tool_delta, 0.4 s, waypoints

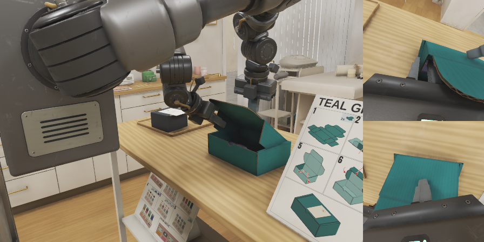R 206 241 855, -1 97 23, 80 15 -58, 0. L 111 277 922, 66 62 43, 58 -5 -82, 20. Base. Camera 1271, -1 28 96, 100 5 0

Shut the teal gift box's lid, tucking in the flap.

R500500500500500500501 L500499447499499499500 B500500500
